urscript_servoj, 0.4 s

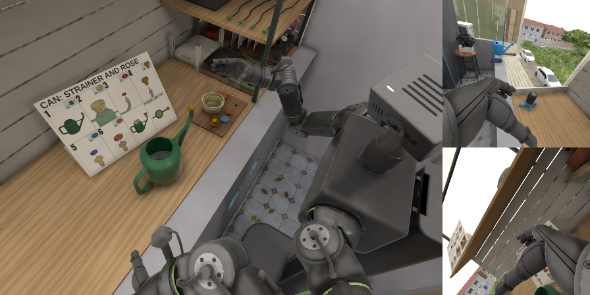R joints 28 26 -9 140 36 -54 109, 477 -90 393, 31 94 17, 95 -32 3, 81, tips 13 -10 103, 18 89 104, 3 90 105, -11 90 102, -24 88 86. L joints 49 130 -30 139 73 -70 148, 363 463 357, 76 -3 -64, 8 -99 13, 81, tips 13 10 103, 18 -89 104, 3 -89 105, -11 -90 102, -24 -88 86. Torso joints 787. Base. Camera 220 442 834, 24 -54 -81, -85 -51 9
servoj([0.4873, 0.4536, -0.1542, 2.4354, 0.6288, -0.9418, 1.8985]) # right
rq_move(0) # right
set_thumb([0.013, -0.010, 0.103]) # right
set_index([0.018, 0.089, 0.104]) # right
set_middle([0.003, 0.090, 0.105]) # right
set_ring([-0.011, 0.090, 0.102]) # right
set_little([-0.024, 0.088, 0.086]) # right
servoj([0.8527, 2.2622, -0.5211, 2.4299, 1.2734, -1.2246, 2.5888]) # left
rq_move(0) # left
set_thumb([0.013, 0.010, 0.103]) # left
set_index([0.018, -0.089, 0.104]) # left
set_middle([0.003, -0.089, 0.105]) # left
set_ring([-0.011, -0.090, 0.102]) # left
set_little([-0.024, -0.088, 0.086]) # left
set_torso([0.787])
set_base([0.000, 0.000, 0.0000])

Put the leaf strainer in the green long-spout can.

servoj([0.4884, 0.4527, -0.1556, 2.4343, 0.6277, -0.9421, 1.8984]) # right
servoj([0.8882, 2.1406, -0.6530, 2.3291, 1.2674, -1.0278, 2.4901]) # left
set_base([0.000, 0.000, -0.0001])
